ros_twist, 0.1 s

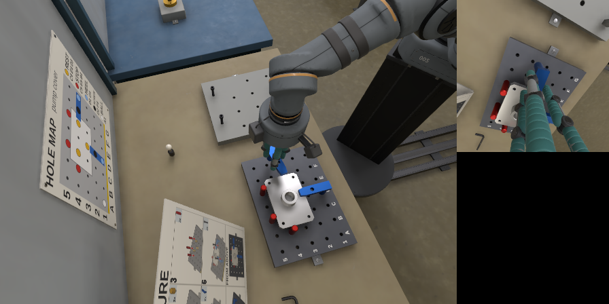R 616 -186 968, 0 0 -100, -85 -53 0, 33. Base. Camera 923 -52 1606, -34 -33 -88, -64 77 -4

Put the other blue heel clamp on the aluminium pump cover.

twist: {linear: {x: 0.014, y: -0.005, z: -0.013}, angular: {x: 0.01, y: -0.03, z: -0.21}}
gripper: {position: 0.000}
cmd_vel: {linear: {x: 0.000, y: 0.000}, angular: {z: 0.00}}
